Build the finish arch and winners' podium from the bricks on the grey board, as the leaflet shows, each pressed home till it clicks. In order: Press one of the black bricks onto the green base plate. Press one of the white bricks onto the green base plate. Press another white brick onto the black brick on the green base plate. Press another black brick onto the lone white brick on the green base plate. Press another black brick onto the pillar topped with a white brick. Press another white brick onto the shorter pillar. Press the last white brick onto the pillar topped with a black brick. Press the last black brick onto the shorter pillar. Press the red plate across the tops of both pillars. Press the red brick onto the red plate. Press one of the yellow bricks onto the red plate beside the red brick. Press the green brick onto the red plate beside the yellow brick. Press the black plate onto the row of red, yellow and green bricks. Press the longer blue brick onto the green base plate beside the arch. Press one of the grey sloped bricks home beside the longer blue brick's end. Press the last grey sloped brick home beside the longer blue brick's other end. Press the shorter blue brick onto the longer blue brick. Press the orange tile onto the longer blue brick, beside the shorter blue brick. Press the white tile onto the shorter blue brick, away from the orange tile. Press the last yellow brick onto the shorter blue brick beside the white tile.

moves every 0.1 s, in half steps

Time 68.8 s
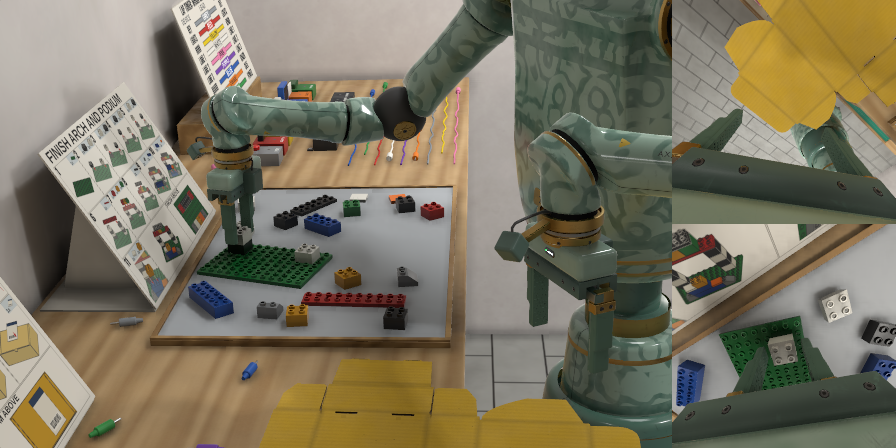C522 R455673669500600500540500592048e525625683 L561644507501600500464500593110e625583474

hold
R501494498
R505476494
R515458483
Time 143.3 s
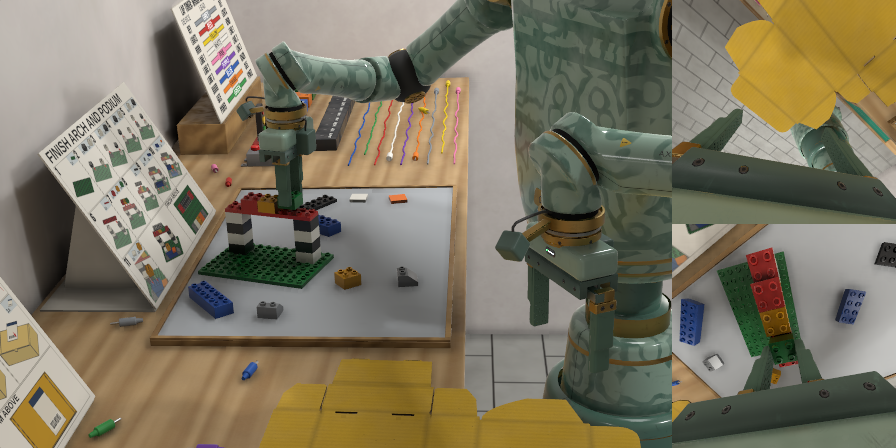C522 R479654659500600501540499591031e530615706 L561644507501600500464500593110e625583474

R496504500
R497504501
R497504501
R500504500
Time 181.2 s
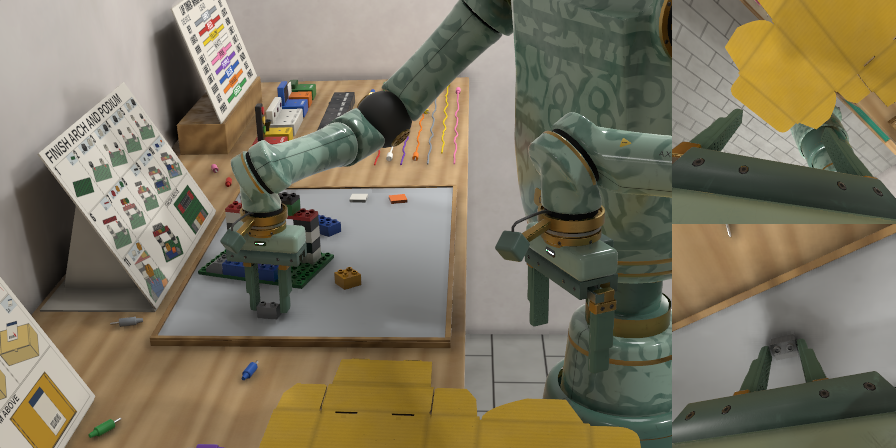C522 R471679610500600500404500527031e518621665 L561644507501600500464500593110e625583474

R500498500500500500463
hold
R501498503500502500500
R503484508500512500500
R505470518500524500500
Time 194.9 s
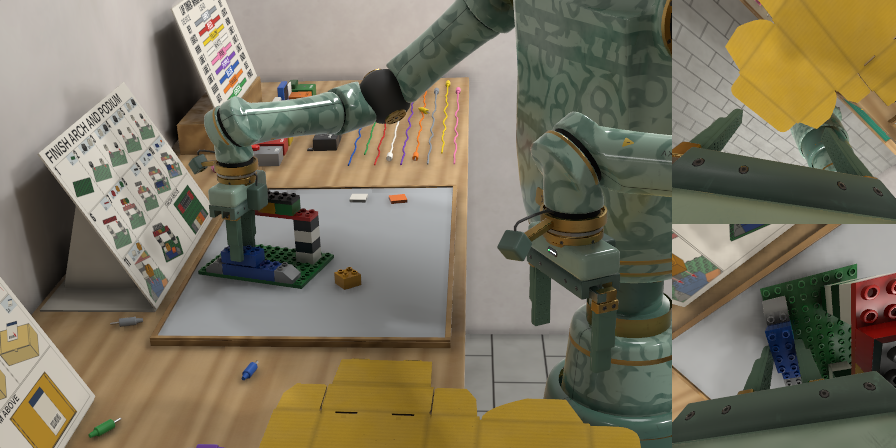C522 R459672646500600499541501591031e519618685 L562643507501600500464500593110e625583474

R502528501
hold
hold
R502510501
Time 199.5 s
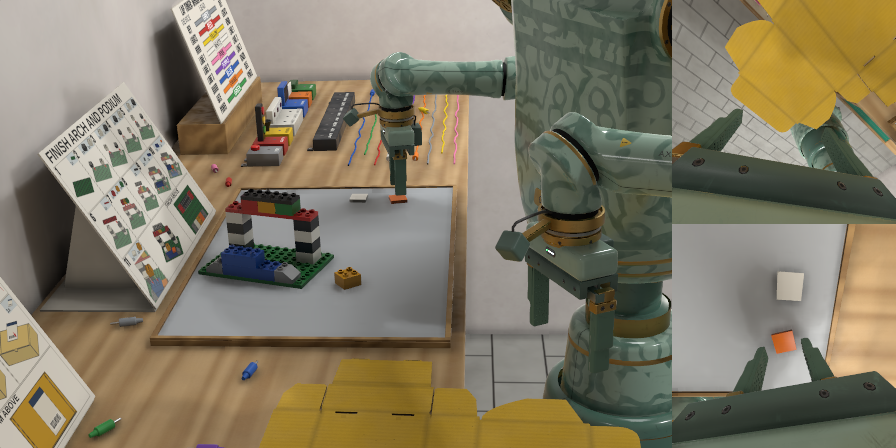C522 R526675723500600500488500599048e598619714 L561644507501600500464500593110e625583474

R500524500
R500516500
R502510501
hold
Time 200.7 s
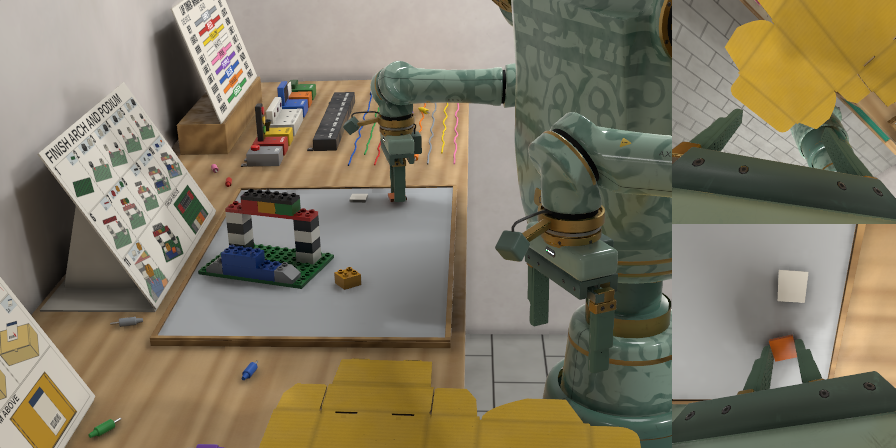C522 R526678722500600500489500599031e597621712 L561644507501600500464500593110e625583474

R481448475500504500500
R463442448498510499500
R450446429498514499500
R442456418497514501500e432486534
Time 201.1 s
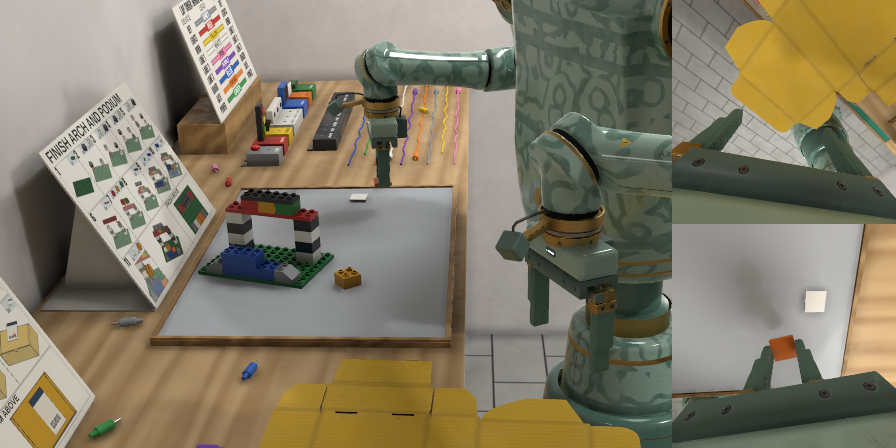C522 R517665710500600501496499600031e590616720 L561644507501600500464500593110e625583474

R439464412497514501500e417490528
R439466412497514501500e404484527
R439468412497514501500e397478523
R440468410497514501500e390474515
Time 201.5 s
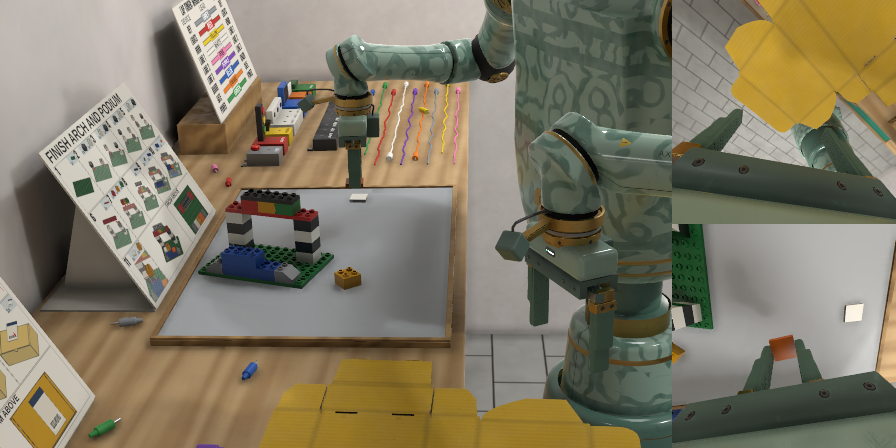C522 R505659691500600501507499600031e570612725 L561644507501600500464501593110e625583474

R438466409497514501500e385472503
R438466409497514501500e385474490
R440466410497514501500e393484474
R439464412497514501500e399496457
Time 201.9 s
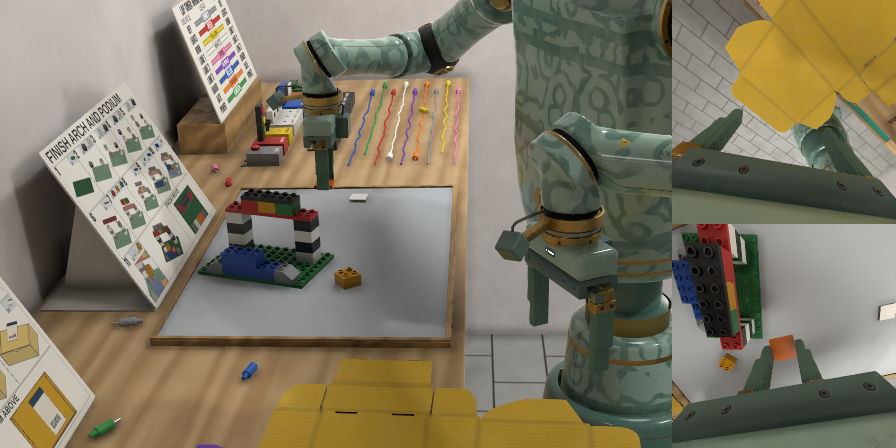C522 R492652672500600501518499598031e545607723 L561643507501600500464501593110e625583474

R439464412497514501500e406506442
R440466410497514501500e411508432
R440474410497514501500e420510423
R440490410497514501500e432516415
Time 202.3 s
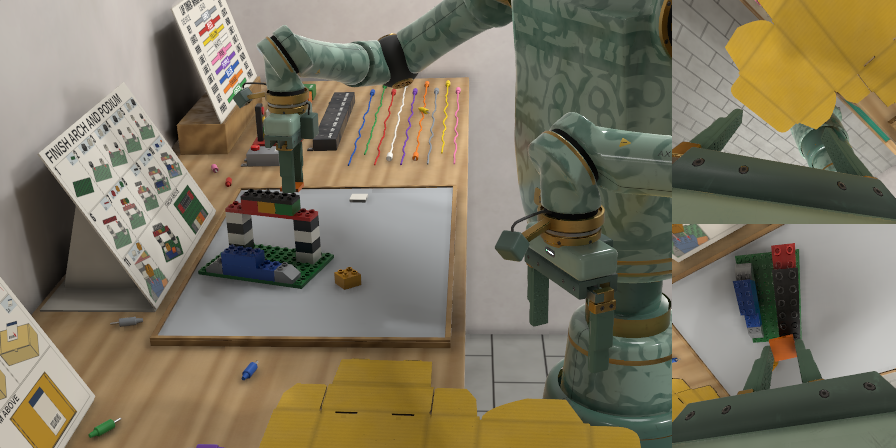C522 R479646653501600500529499596031e525608708 L561644507501600500464501593110e625583474

R448522421499514502500e456530414
R459560438499514502500e488550420
R474584458499514502500e512558435
R486588478498512504500e525550454
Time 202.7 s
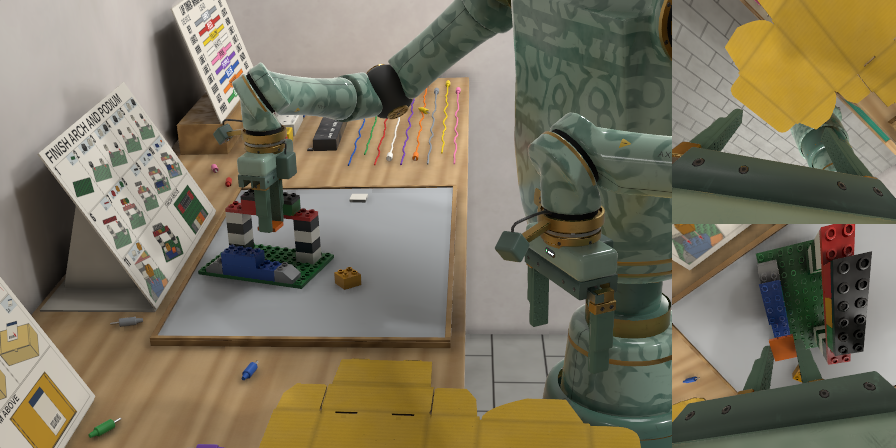C522 R472660641501600500539499592031e521617691 L561644507501600500464500593110e625583474

R494574490e525536472
R497552496499504502500e519524485
R500532500
R500518500
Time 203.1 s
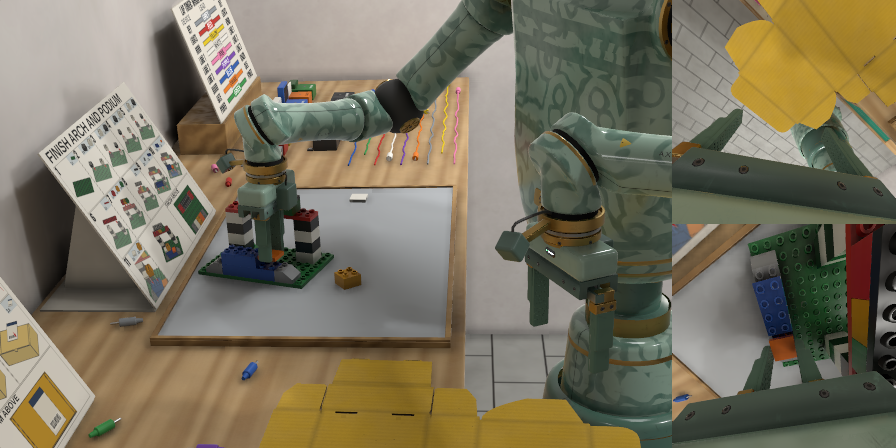C522 R471670640500600500541500591031e525623687 L561644507501600500464500593110e625583474

R500510500
hold
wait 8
R499500502
R496502503501500498500
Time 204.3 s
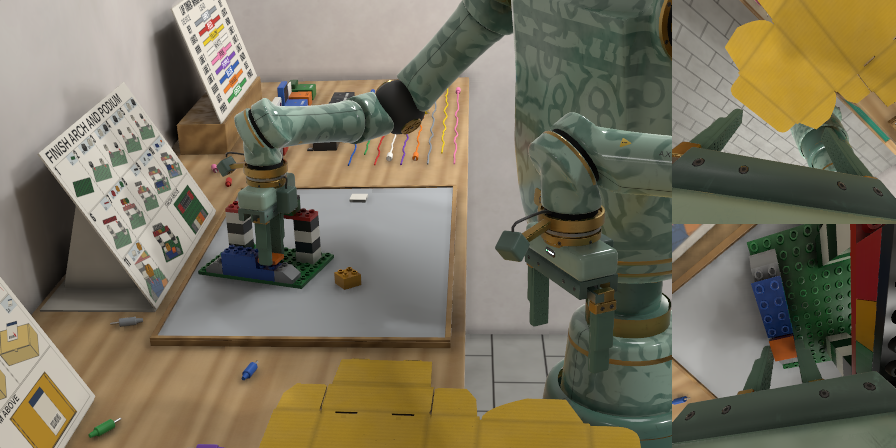C522 R471671640500600500541500591031e525623687 L561644507501600500464500593110e625583474

R496504503
R497504501
R499504502
R499504502
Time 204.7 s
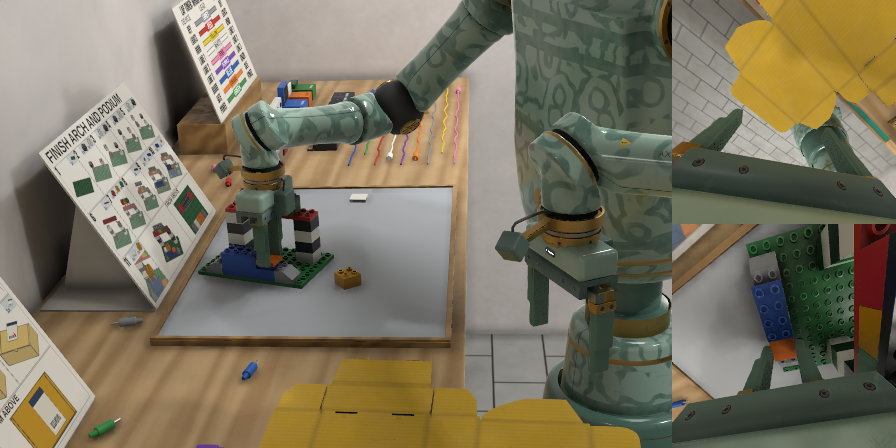C522 R470672641501600500541499591031e525623686 L561644507501600500464500593110e625583474

R499506502
R500506500
R500508500
R502514501
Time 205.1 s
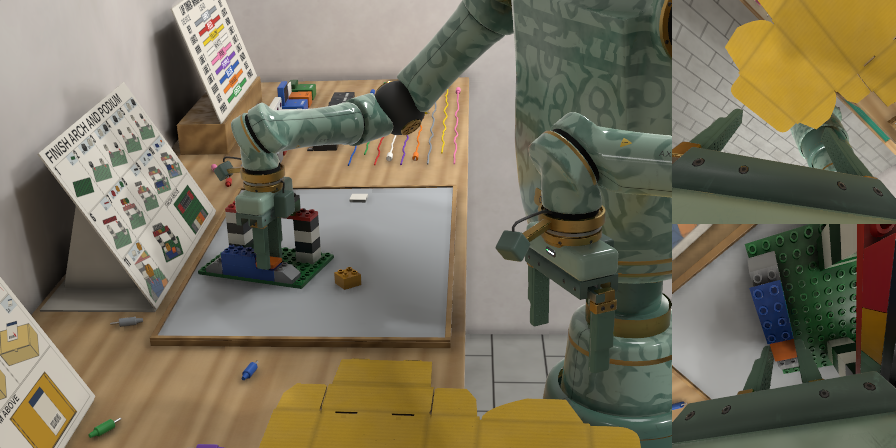C522 R470673641501600500541500591031e525623686 L561643507501600500464500593110e625583474

R502518501
R502518501
R502516501501500498500
hold
hold
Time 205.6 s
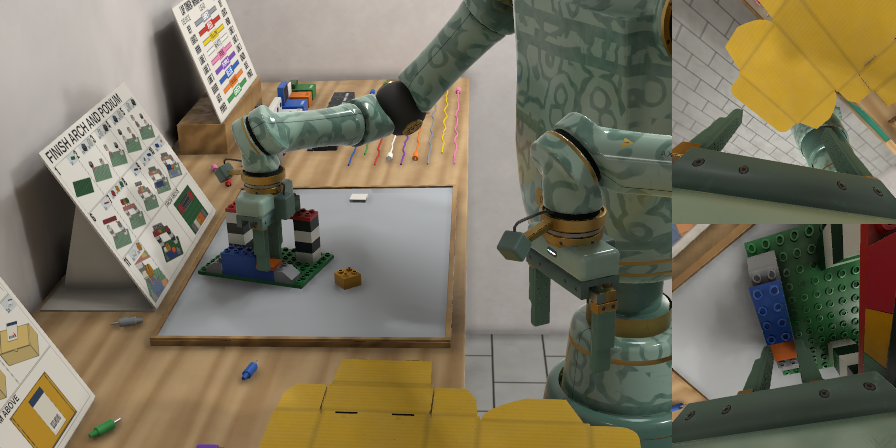C522 R470674641500600500541500591031e525623686 L562644507501600500464500593110e625583474

R502508501
R502502501501500498517
R502500501
hold
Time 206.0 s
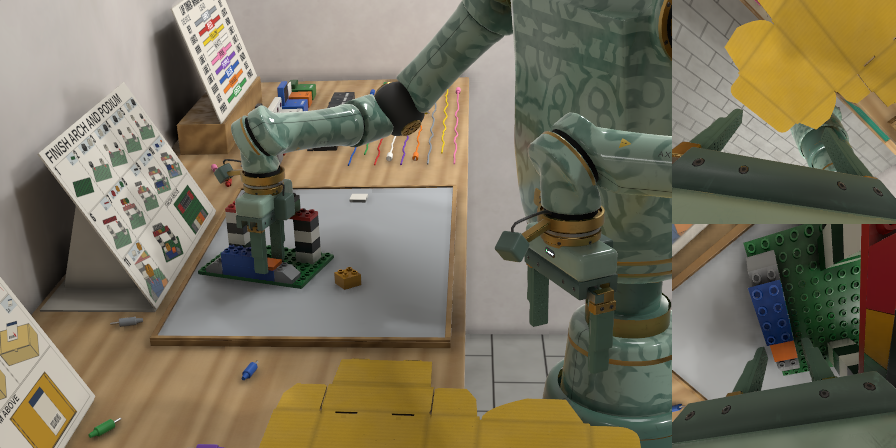C522 R470674641501600501541499591048e525623686 L561644507501600500464500593110e625583474

hold
R500494500
R500474500
R502448501
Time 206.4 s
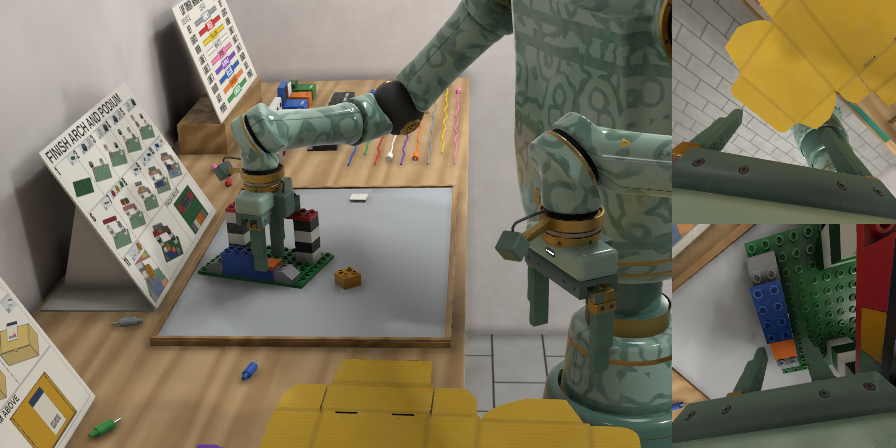C522 R470672641501600501541499591048e524623686 L561644507501600500464500593110e625583474

R502420501
R505406509500498500500
R514410531500496500500
R526426560500494500500e503454571
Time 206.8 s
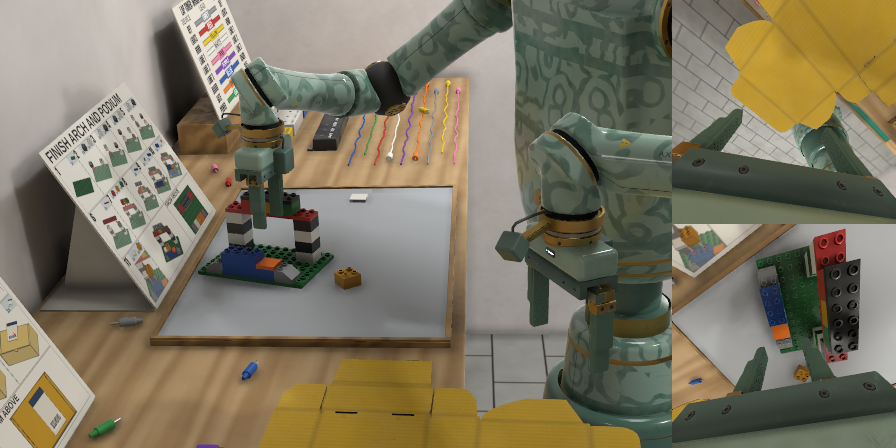C522 R471654644500600501540499592048e520614694 L561644507501600500464500593110e625583474

R537456583500494500500e529468581
R543484595499494497500e552476586
R544504600499492497500e564480583
R545510603501492498500e573478578
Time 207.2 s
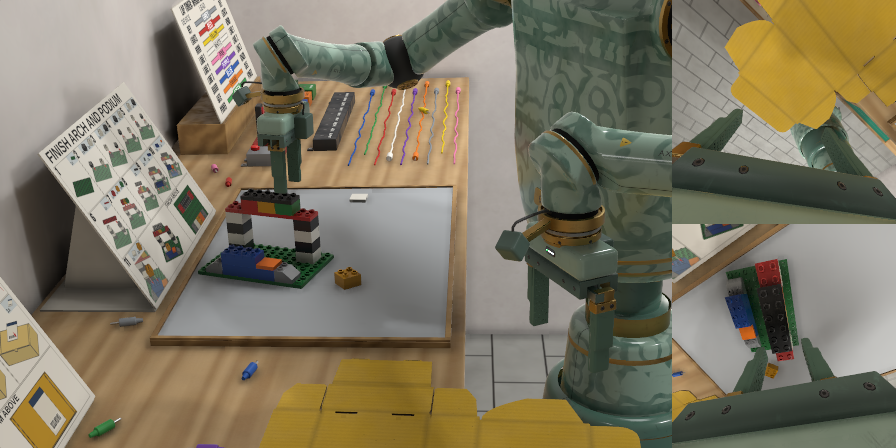C522 R480648663500600500535500594048e530609712 L561644507501600500464500593110e625583474

R546512601503494499500e576478571
R545510603503494499500e581478562
R546510601501492498500e586488547
R546510601500492500500e590502531
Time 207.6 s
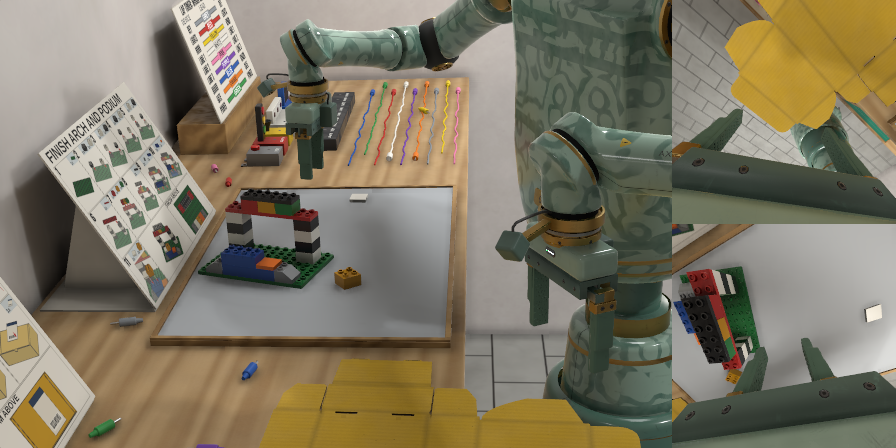C522 R489650684500600500530500596048e548605725 L561643507501600500464500593110e625583474

R545512603503494499500e590514517
R545512603503494499500e582518505
R547512603503492499500e580520497
R547516603503492499500e571524491
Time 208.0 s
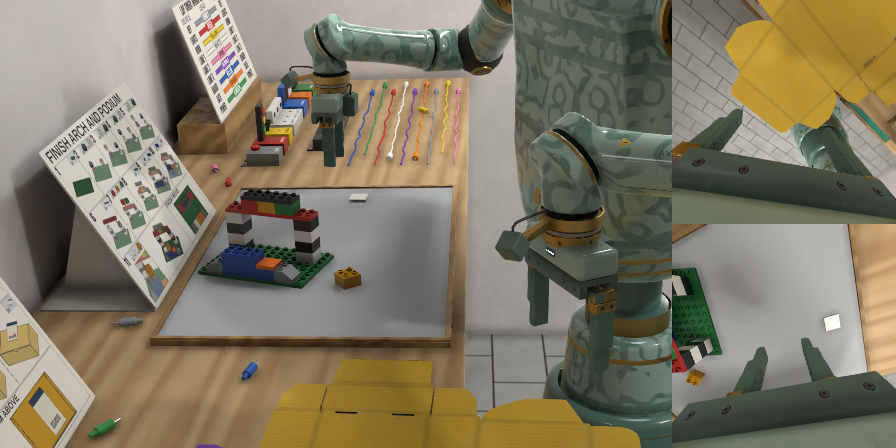C522 R498652706500600499524501597048e567610727 L561644507501600500464500593110e625583474

R547526599503494499500e561530481
R543540590503494499500e548536470
R533558570504494497500e533542460
R523568545503494499500e516544459
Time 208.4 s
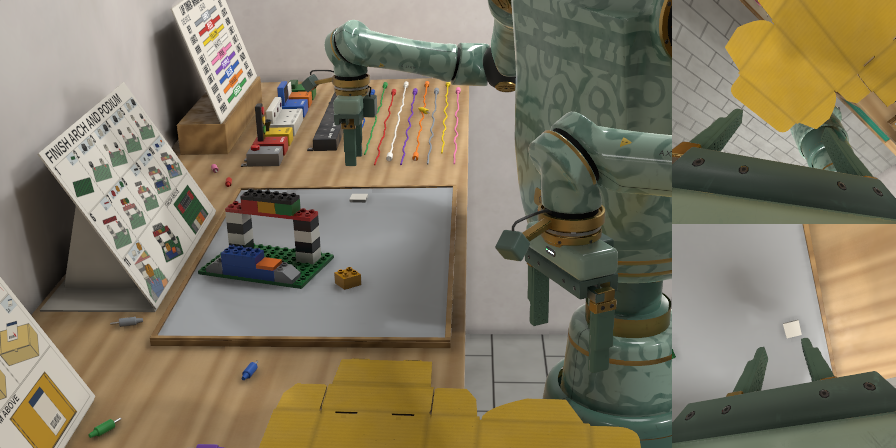C522 R506661725500600499519501598048e577618721 L561643507501600500464500593110e625583474

R514558522e508534466
R505538509e503522477
R501522503
R502514501
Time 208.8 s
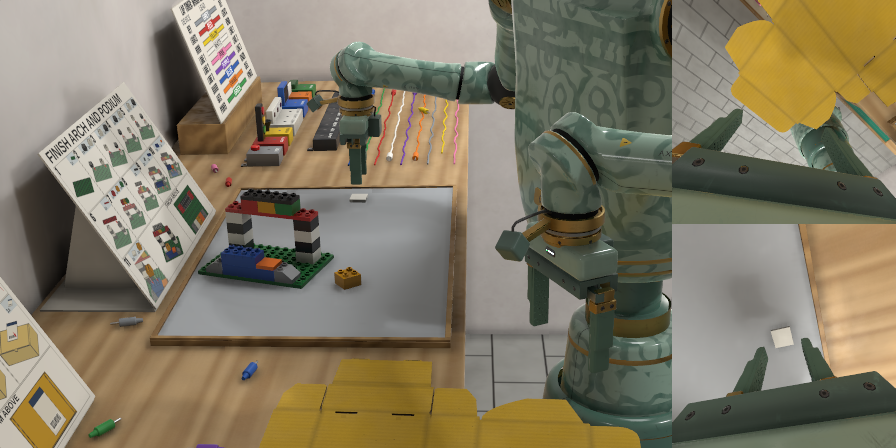C522 R507669728500600499518501598048e578623715 L561643507501600500464500593110e625583474

R502506501
hold
hold
R500500500
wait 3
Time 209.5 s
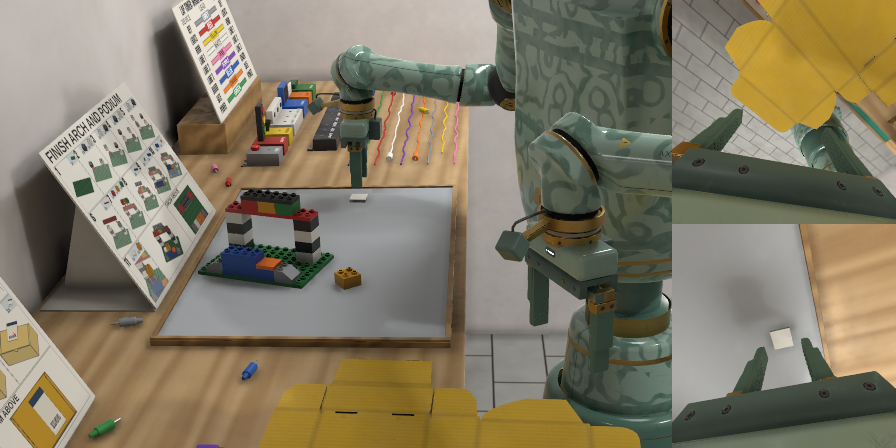C522 R508671728499600500518500598048e579623715 L561644507501600500464500593110e625583474

R499508497
R498520495500498500500
R498528495
R499530497
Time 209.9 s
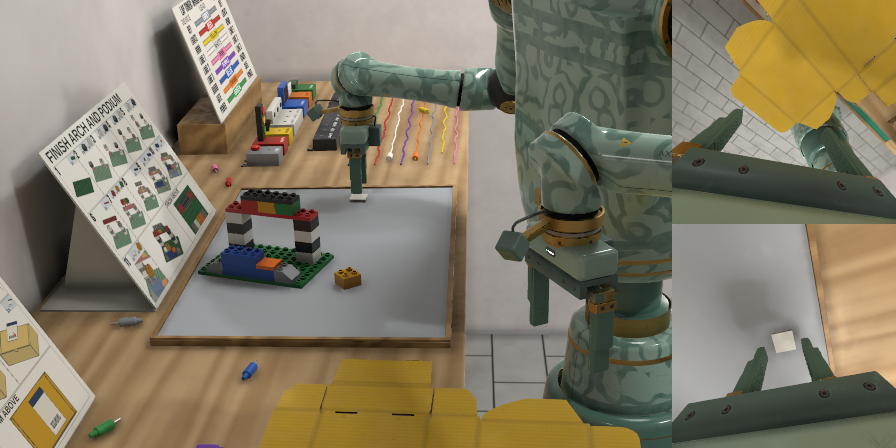C522 R507675727500600500517500599048e578625713 L561644507501600500464500593110e625583474

R500524500
R502516501
R500510500
hold
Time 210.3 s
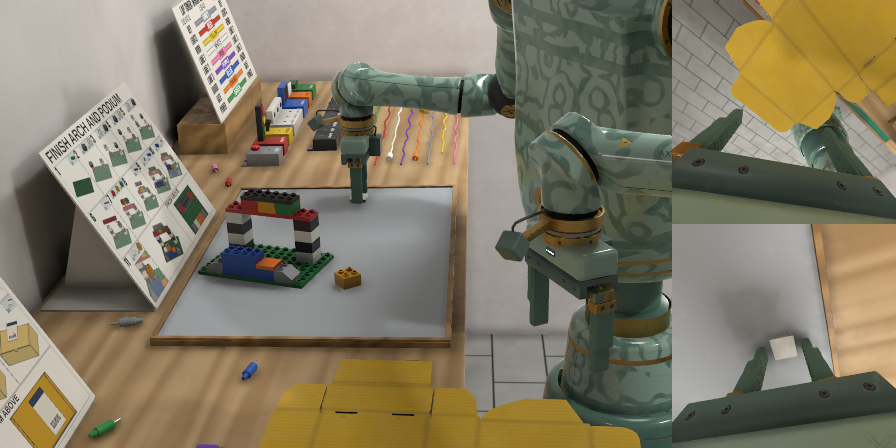C522 R507679727500600500517500599048e578626712 L561644507501600500464500593110e625583474

R500502500
R500500500500500500460
R500500500500500500460
R500498500500500500460
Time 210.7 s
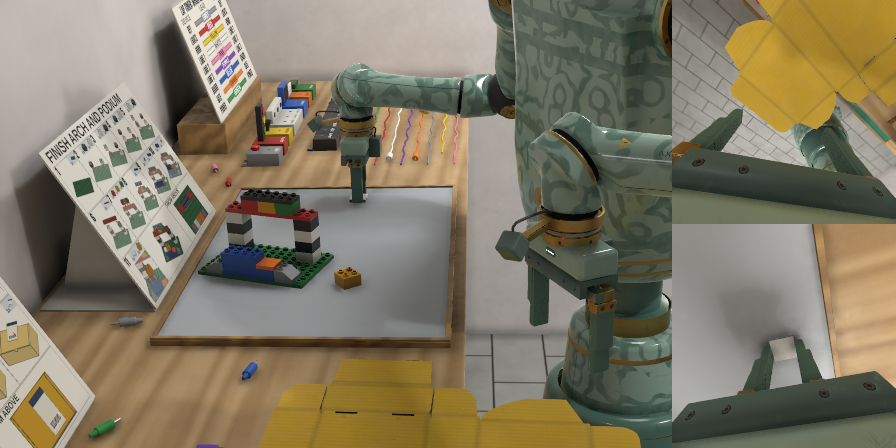C522 R507679727500600500517500599031e578626712 L561644507501600500464500593110e625583474

hold
R501496498
R493484488500502500500
R480470472e485500504
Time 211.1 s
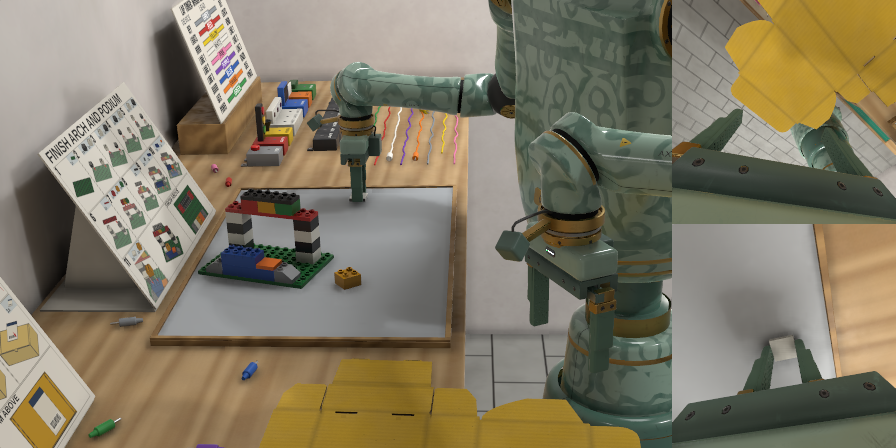C522 R507678726500600500518500598031e578626712 L561644507501600500464500593110e625583474

R465460449500504500500e471498506
R452454430500506500500e455492509
R447454423500506500500e445488513
R444456419498506499500e437484514
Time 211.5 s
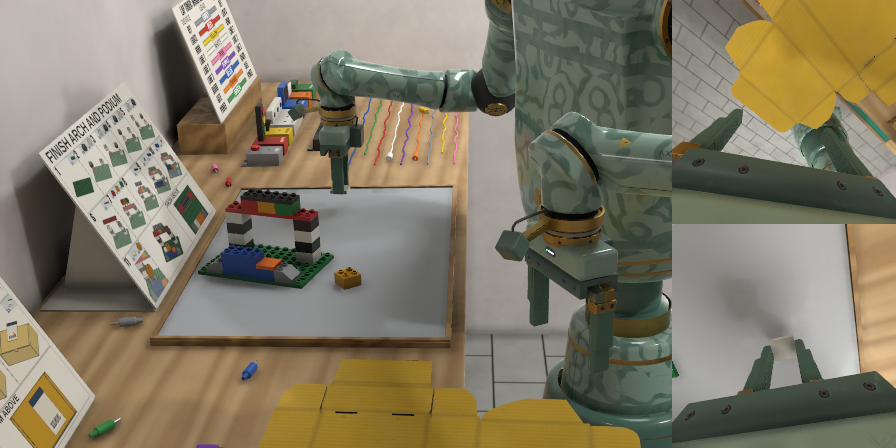C522 R497668712500600501521499598031e569625714 L561644507501600500464500593110e625583474

R444458419497506501500e431480513
R445456417497506501500e427478509
R447456418497506501500e422476504
R445456417497506501500e419472498
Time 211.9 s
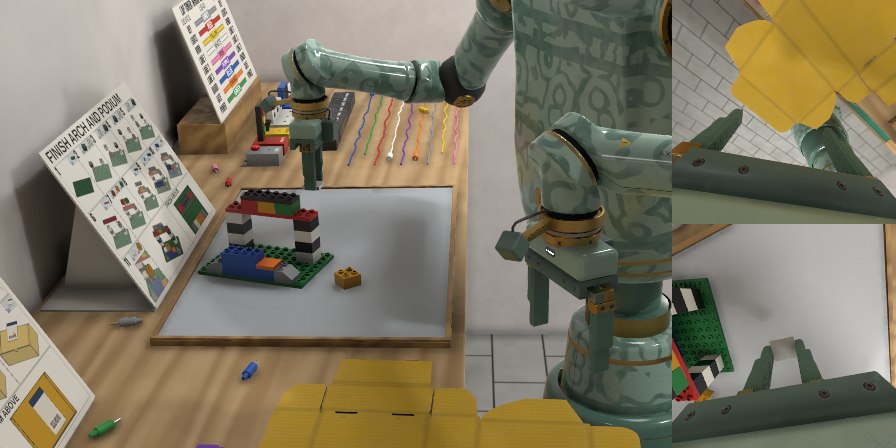C522 R487661696500600501525499597031e553620716 L561644507501600500464500593110e625583474

R445456417497506501500e417472488
R445454417497506501500e415474478
R445456417497506501500e416476467
R445456417497506501500e418478458
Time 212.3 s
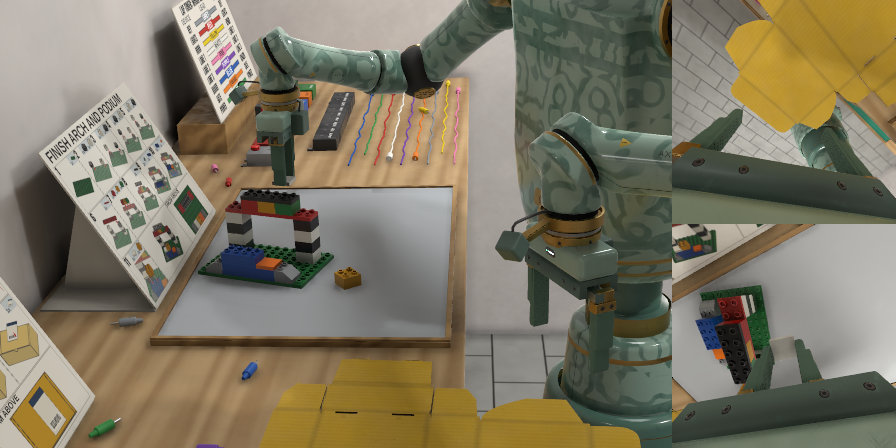C522 R474651676500600501531499595031e534614711 L561644507501600500464501593110e625583474

R445454417497506501500e421470457
R446458415497506501500e423466453
R445476417499506502500e433482436
R449500419499506502500e449504419
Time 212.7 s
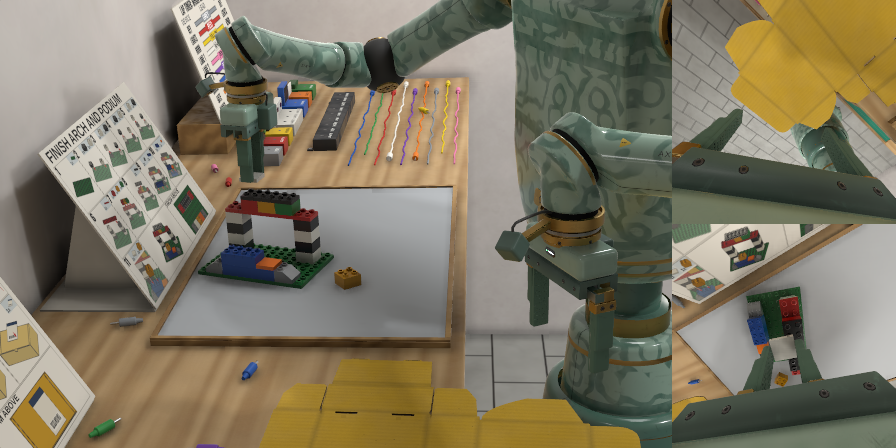C522 R462643658500600501536499593031e518608699 L561644507501600500464501593110e625583474

R458538435499506502500e475528419
R471572455499506502500e500542428
R484584474499506502500e513542451
R493580488499504502500e517534470
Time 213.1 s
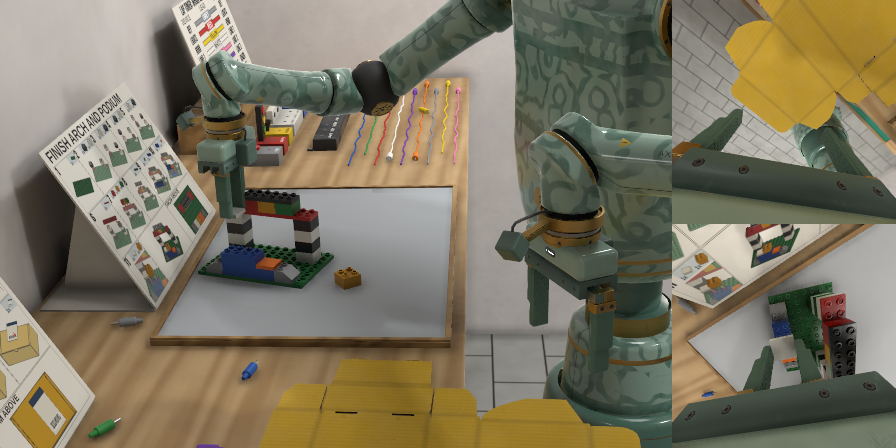C522 R456656648501600501540499592031e515614684 L561644507501600500464500593110e625583474

R498560495e514524485
R501538498e511514492
R502522501
R502514501
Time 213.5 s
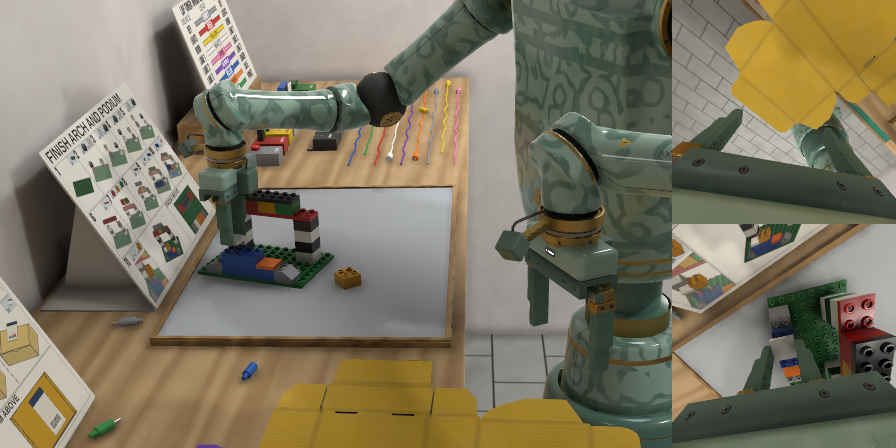C522 R455665647500600500541500591031e518618682 L561643507501600500464500593110e625583474

hold
hold
hold
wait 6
R499502502
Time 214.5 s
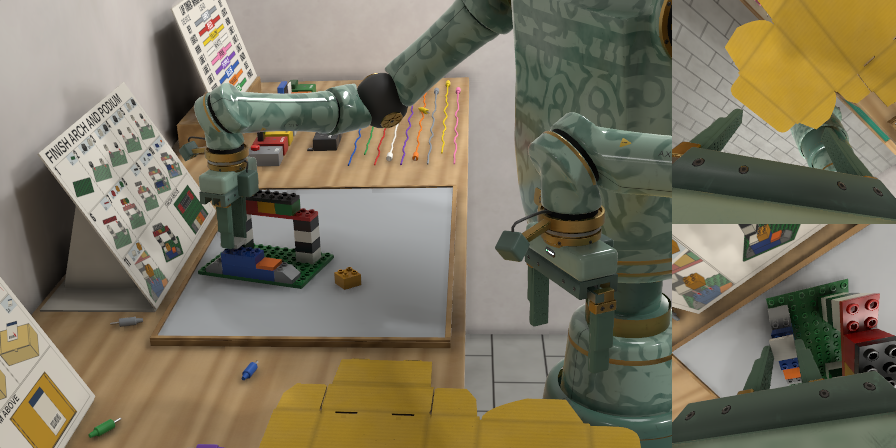C522 R455666647500600500541500591031e518618682 L561644507501600500464500593110e625583474

R499506502501500498500
R500506500
R500506500
R500508500
